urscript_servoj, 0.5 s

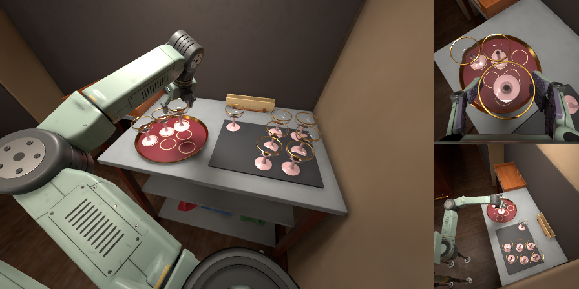R joints -84 107 73 99 100 95 -73, 699 355 189, 27 43 -86, 85 -53 1, 89. Torso joints 574. Camera 234 27 508, 68 24 -69, 33 -94 0
servoj([-1.4723, 1.8719, 1.2801, 1.7293, 1.7380, 1.6542, -1.2775])
rq_move(67)
set_torso([0.574])

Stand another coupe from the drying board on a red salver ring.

servoj([-1.6199, 1.7728, 1.3445, 1.7906, 1.8184, 1.5571, -1.1904])
rq_move(74)
